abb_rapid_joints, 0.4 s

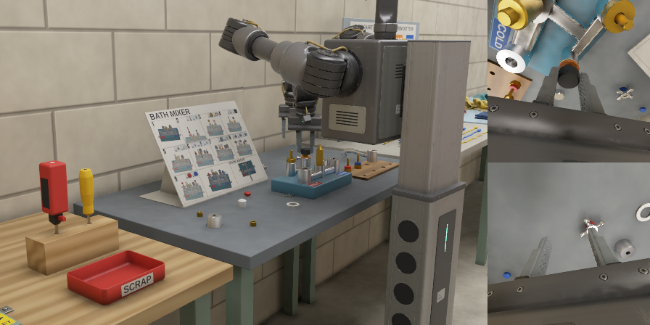R joints 105 26 -123 82 -66 17 17, 599 -273 923, 0 -1 -100, -78 -63 0, 56. L joints 105 -5 -105 126 -64 -7 157, 346 -34 936, 9 -17 -98, 88 48 0, 30. Torso joints 728. Base. Camera -792 1430 1304, 68 -70 -22, -71 -70 1
T_ROB_R: MoveAbsJ [105.2,25.8,-123.1,82.2,-65.8,16.7,17.2], vmax, fine, tool0;
T_ROB_R: g_MoveTo 55.9;
T_ROB_L: MoveAbsJ [105.0,-4.6,-104.8,125.6,-64.0,-7.3,157.0], vmax, fine, tool0;
T_ROB_L: g_MoveTo 30.5;
Set_torso [727.7];
Set_base [0.0,0.0,0.0];

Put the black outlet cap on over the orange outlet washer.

T_ROB_R: MoveAbsJ [105.2,25.8,-123.2,82.0,-65.7,16.8,17.1], vmax, fine, tool0;
T_ROB_L: MoveAbsJ [104.0,-4.5,-105.4,124.8,-63.8,-7.5,156.2], vmax, fine, tool0;
T_ROB_L: g_MoveTo 20.6;
Set_base [0.2,0.0,0.0];
